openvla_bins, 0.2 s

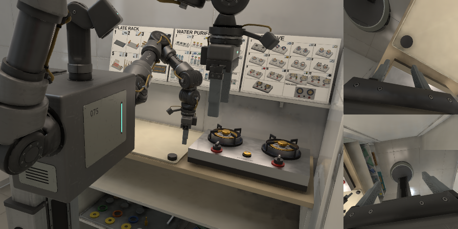R 99 -24 597, -5 95 30, -33 27 -90, 110. L 63 115 1348, -8 95 30, 14 -29 95, 58. Base. Camera 631, 5 -95 -30

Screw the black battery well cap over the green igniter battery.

128 128 128 128 128 128 255 109 143 138 129 101 116 134 128 128 128
